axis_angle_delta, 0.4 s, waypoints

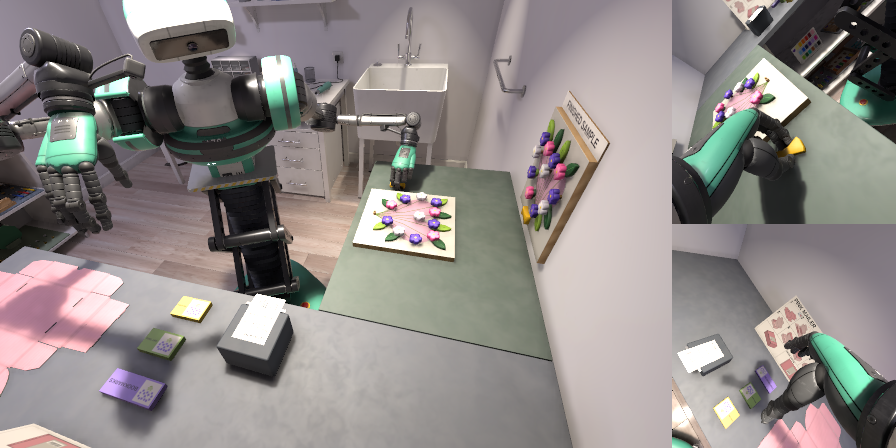R 487 -97 390, 0 0 -100, 100 0 0, 96, tips 15 -12 123, 21 106 124, 4 106 125, -13 107 122, -28 104 102. L 42 565 18, 0 -1 -100, -81 59 -1, 12, tips 15 -32 124, 23 -60 125, 6 -58 125, -10 -40 62, -21 -40 56. Base. Camera 961 198 667, -75 10 -65, 19 98 -7

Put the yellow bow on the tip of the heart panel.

right position: 0.0 0.0 0.0
left position: 1.8 -1.6 3.2; rotation: 0.00 0.00 -1.00 10.1; gripper: 0.0; thumb: 0.2 -1.4 -0.4; index: -0.1 0.7 -0.2; middle: 0.0 0.6 -0.3; ring: 0.0 0.0 -0.4; little: 0.0 0.0 -0.2
base: 0.0 0.0 0.0
